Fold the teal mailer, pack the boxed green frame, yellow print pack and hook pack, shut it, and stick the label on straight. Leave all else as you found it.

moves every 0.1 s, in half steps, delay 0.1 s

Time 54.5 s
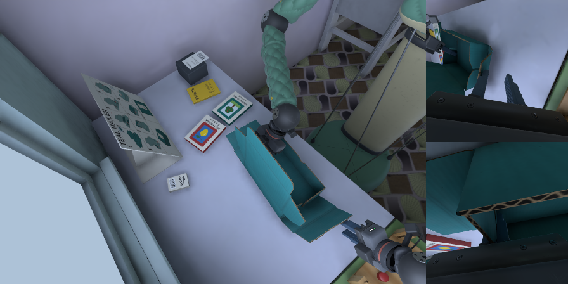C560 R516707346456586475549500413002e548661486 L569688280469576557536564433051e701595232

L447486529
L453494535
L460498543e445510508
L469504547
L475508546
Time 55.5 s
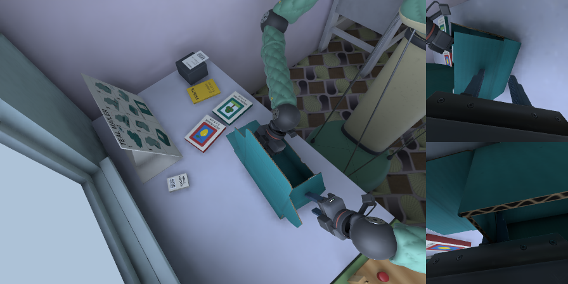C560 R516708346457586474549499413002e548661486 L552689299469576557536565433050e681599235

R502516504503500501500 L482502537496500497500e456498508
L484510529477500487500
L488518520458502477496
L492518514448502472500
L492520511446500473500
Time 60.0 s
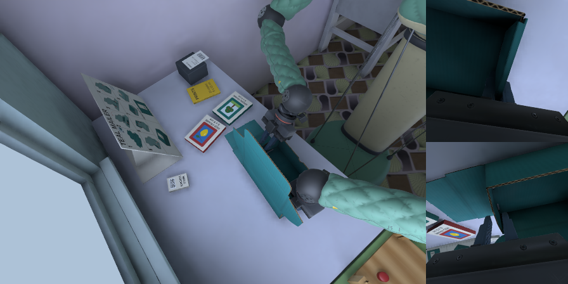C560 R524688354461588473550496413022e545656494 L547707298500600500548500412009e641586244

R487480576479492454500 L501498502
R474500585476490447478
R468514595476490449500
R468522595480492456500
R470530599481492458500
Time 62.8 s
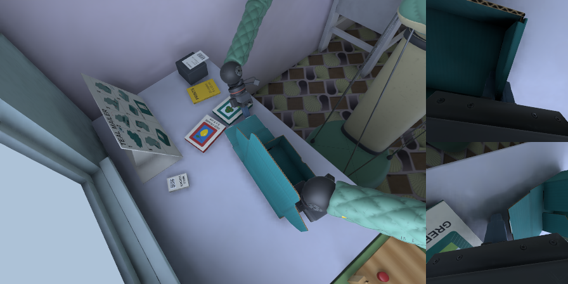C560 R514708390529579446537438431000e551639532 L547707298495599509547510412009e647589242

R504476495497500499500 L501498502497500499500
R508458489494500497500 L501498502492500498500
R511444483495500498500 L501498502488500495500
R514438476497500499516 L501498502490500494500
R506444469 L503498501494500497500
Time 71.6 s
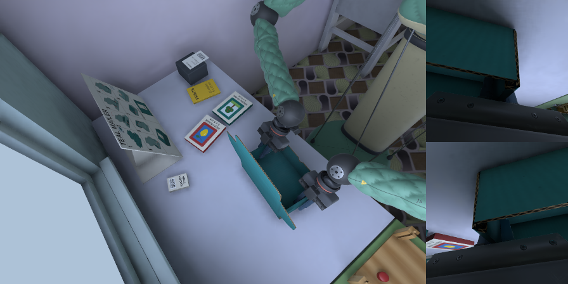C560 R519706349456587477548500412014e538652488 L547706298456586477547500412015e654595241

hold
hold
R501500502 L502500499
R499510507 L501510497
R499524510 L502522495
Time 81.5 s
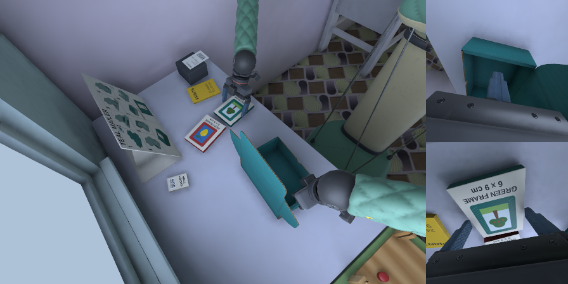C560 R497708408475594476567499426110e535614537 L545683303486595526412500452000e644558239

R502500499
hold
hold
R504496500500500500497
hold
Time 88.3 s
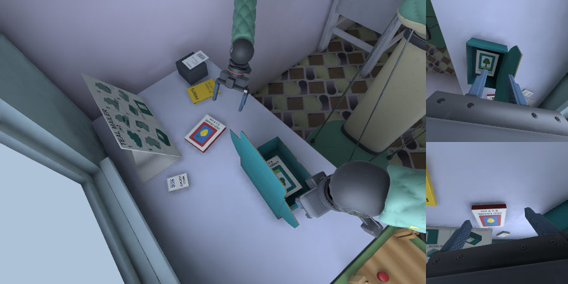C560 R486691407463583458581507442110e536603545 L537647287490598517412500453040e650537238

R433512615489554504500 L469494473495500498500
R434508612489552506500 L488502486
R435508614489552506500
R448504592491542505500
R462502571493532504500
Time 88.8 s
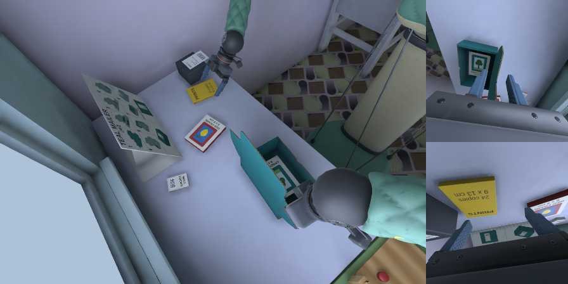C560 R468695436443577472546501411110e543594556 L532646283491598515412499453040e647537239

R478500539496518502500
hold
R502496499 L502498499
hold
hold
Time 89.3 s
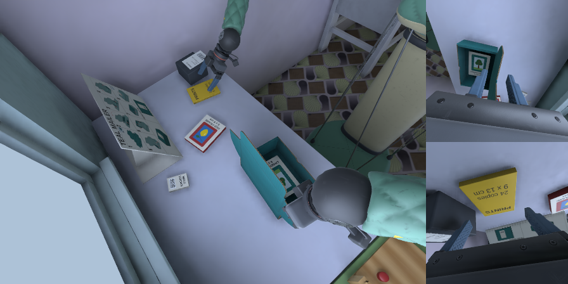C560 R465695441441577475539500408110e543593557 L532646283491598515412499453040e647538239

hold
L504496500
L506496499
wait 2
R504494500
hold
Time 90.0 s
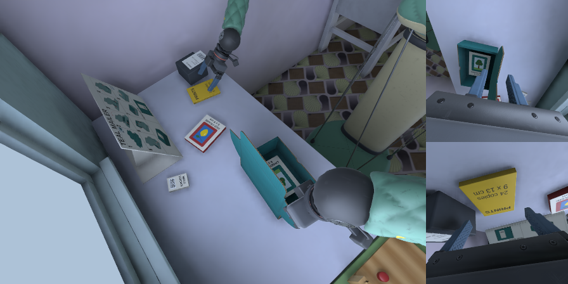C560 R465695441441577475539500408110e543592557 L532646283491598515412499453040e647537239

R500504500501500497500
R495518498502500492500
R494530497505500488500
R495538498505500488500
R496538497504500491500e490538474
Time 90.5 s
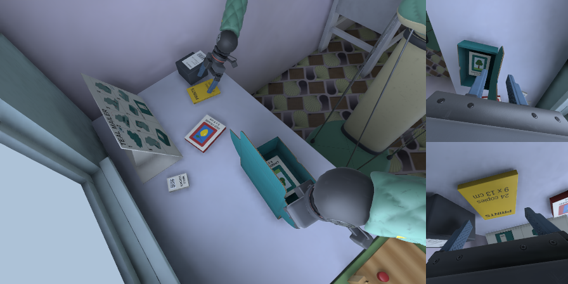C560 R464700441446581477539500408110e542597554 L532646283491598515412499453040e647537239

R498528501
R503520501
R505514502
R504506500
R503502501
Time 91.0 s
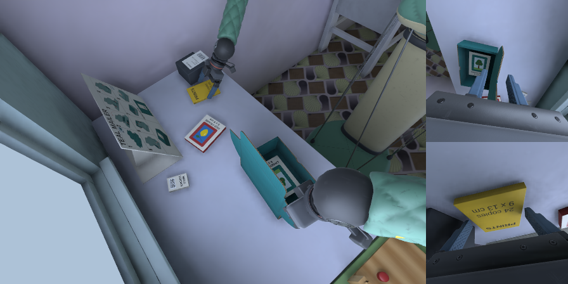C560 R463708441448583478539500408110e542601552 L532646283491598515412499453040e647537239

hold
hold
R503496501500500500486
hold
hold
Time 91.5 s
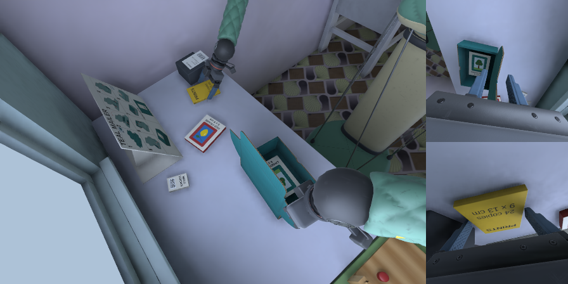C560 R463708441448583478539500408099e542601552 L532646283491598515412499453040e647537239

hold
R502492499
R502486499500502500496
R505476502
R508466502500500500500
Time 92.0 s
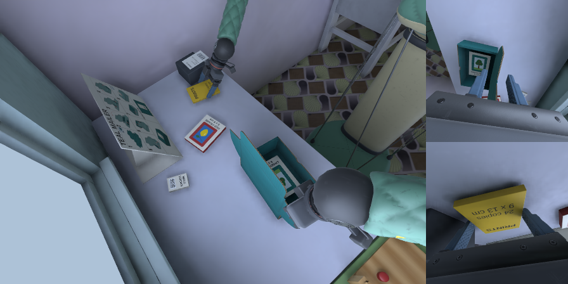C560 R463705441448583479538500408098e542600553 L532646283491598515412499453040e647537239

R511462503
R514462504
R514472504
hold
hold
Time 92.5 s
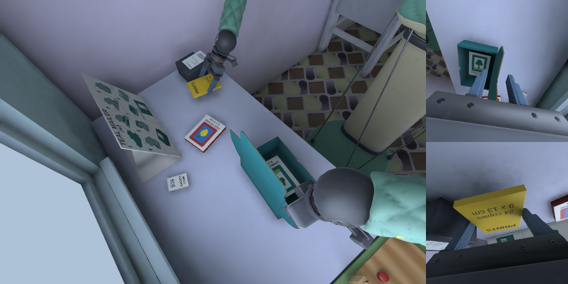C560 R465699442448583478538500408098e542594555 L533646283491598515412499453040e647537239

hold
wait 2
R520488475500488500500
R542482447500476500500
R561476421501464502500
R573470400501456502500
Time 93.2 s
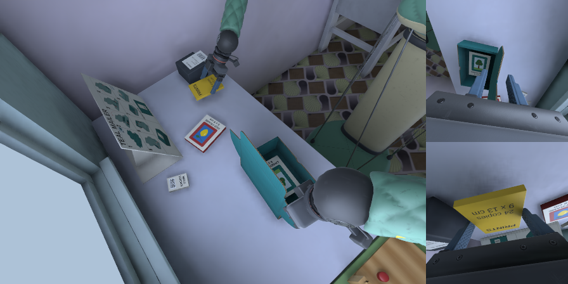C560 R471697434452583472550500413098e541595554 L532646283491598515412499453040e647537239

R576468394500452500500
R576470397499452498500
R577472396497452499500e475532459
R580470392498450501500
R576472397500452500500
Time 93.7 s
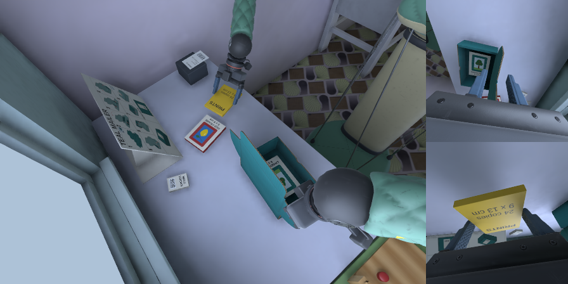C560 R492690405468583454583500444098e536602546 L532646283491598515412499453040e647537239

R576472394500452500500
R574474391500452500500
R571478392500452500500
R568482387500450500500
R563486390500452500500
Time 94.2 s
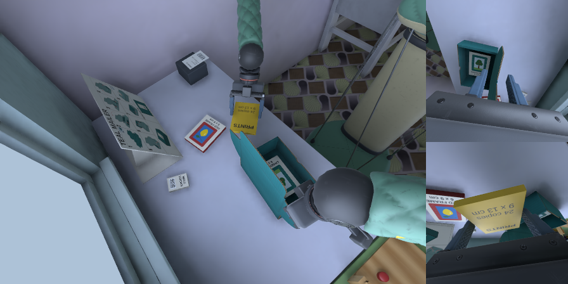C560 R513684372495583444600500492098e528615527 L532646283491598515412499453040e647537239

R561488387499452498500 L503496501
R557492384500452500500
R551496385500452500500e463538370
R546502388500454500500e468532367
R536518405498464501500
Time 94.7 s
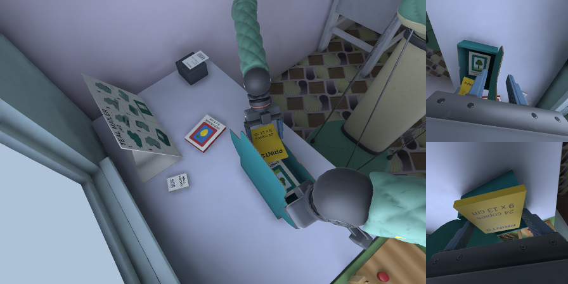C560 R527683344519583447594500533098e519626495 L532646283491598515412499453040e647537239

R523538430498476501500
R509556458500488500500
R500564479
R499556494
R498544501
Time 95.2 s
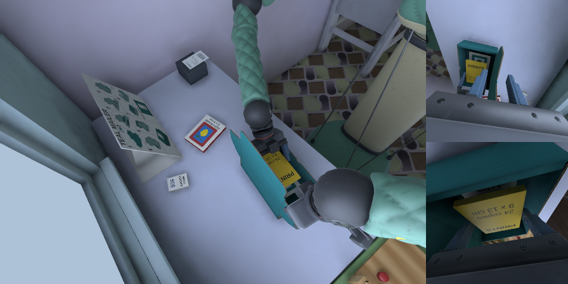C560 R530698329527583451588500548098e521634482 L533646283491598515412499453040e647537239

R501526502
R503514501500500500512
hold
hold
hold
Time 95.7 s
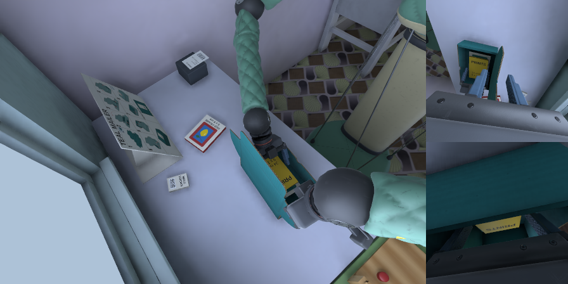C560 R530703329527583451588499548110e522636481 L532646283491598515412499453040e647537239

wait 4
R501498502
hold
hold
hold
R502486499
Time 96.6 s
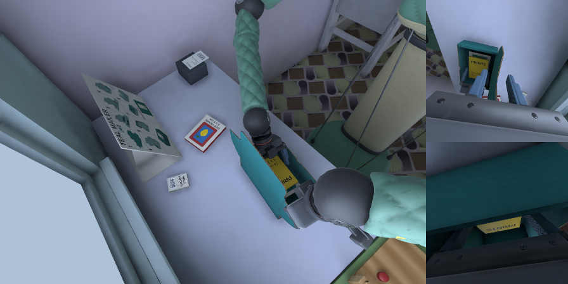C560 R530703330527583451588499548110e522636481 L532646283491598515412499453040e647537239

R501470502
R495446516
R489426534
R480426563500504500500
R476442584502512499464e491454571
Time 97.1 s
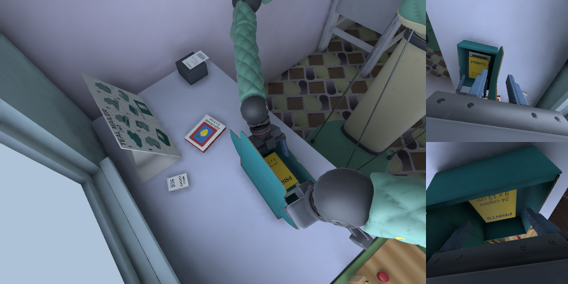C560 R527689337526583451589500546110e519628490 L532646283491598515412499453040e647537239

R467464585507528496500
R459480575512544493500
R457492567517554493500
R452496563518560492500
R453498560518562492500
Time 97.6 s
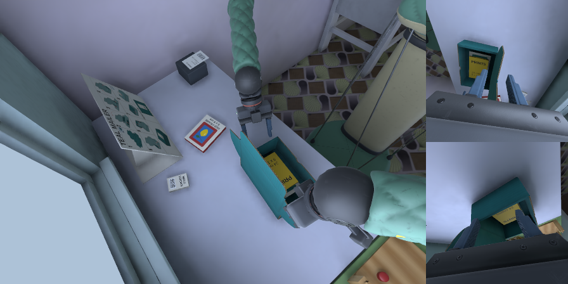C560 R515684358510588453599491505074e520619509 L532646283491598515412499453040e647537239

R450498559518562492500
R444496551518562492500
R440498540518560492500
R432500526517558493500
R423500510517554493500e484510454
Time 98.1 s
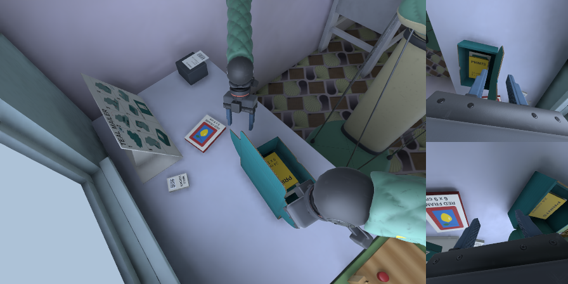C560 R496684370493595470582488444074e521618512 L532646283491598515412499453040e647537239

R411500492517552493500e478514435
R400498475515550494500e476520415
R394500460513546495500e475524397
R386500451514544497500e472520378
R391502443512542498500e473516369
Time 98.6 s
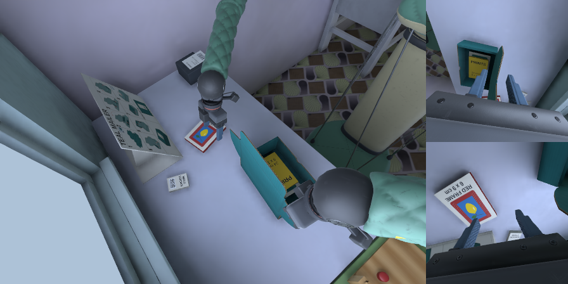C560 R470685363489598486552493415074e515621491 L532646283491598515412499453040e647537239

R397504438511538496500e477512359
R414512426510530497500e483510354
R429518413506522499500e490506346
R448526401504514500500e498504339
R461530396503510501500
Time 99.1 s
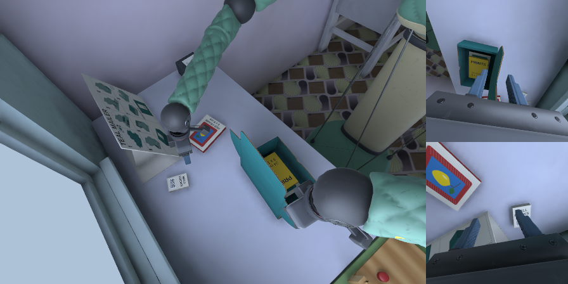C560 R447691341491600496527499404074e511623456 L532646283491598515412499453040e647537239

R472528408
R481518433500502504500
R491508464
hold
hold
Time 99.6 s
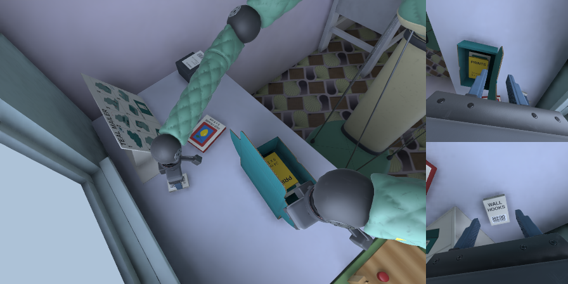C560 R442696326489599498524500403074e513623436 L533646283491598515412499453040e647536239

hold
R493512499
R484528495
R483538494
R486540496500500500500
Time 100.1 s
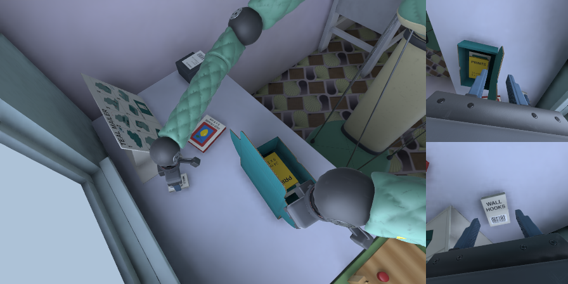C560 R438703325490599498524500403074e515623431 L532646283491598515412499453040e647537239

R493536499
R499528503
R502518504
R504512503
R503504501
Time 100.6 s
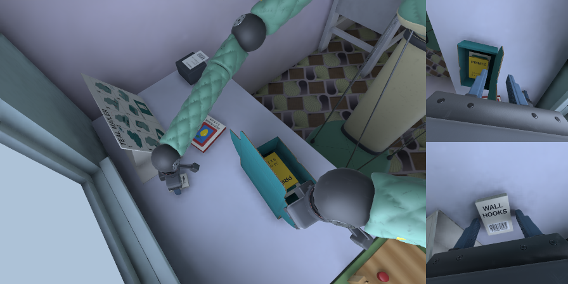C560 R437709325490599497524500403074e517625427 L533646283491598515412499453040e647536239

hold
hold
R501496502500500500477
hold
hold
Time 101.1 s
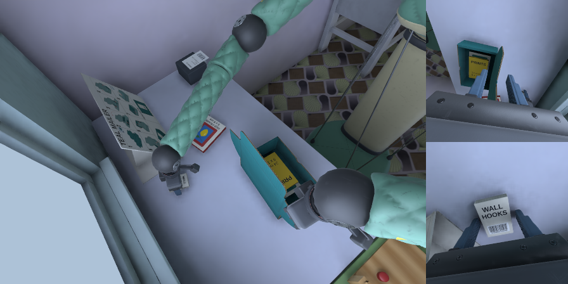C560 R437710325490599498524500403064e517625427 L533646283491598515412499453040e647537239

hold
R504494503
R504488503
R503482501500500500497
R505472502
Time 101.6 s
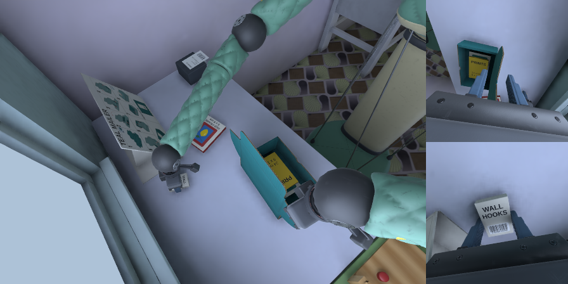C560 R437708325490599498524500403054e517625427 L533646283491598515412499453040e647537239

R510464501e496484484
R512462505
R513466507
R511480503
hold
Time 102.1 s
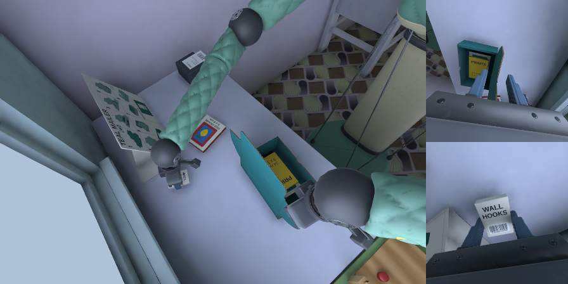C560 R440701325490599498524500403054e514623433 L533646283491598515412499453040e648537239

hold
R521492525500490500500
R542484552500478500500
R560478581500466500500
R575472595499458498500e495504619
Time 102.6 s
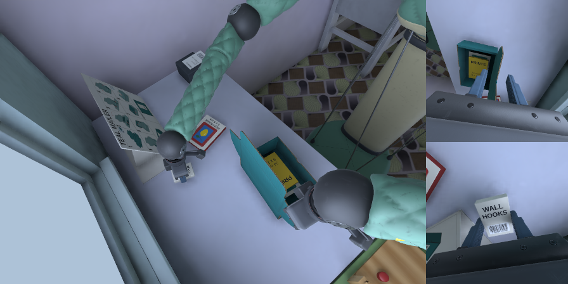C560 R448698335490599496538500408054e513626449 L532646283491598515412499453040e648536239

R584472607499454498500e497494627
R585472604499454498500e503490622
R585474601500454500500e506484615
R585474597502452499500
R585474583501454497500
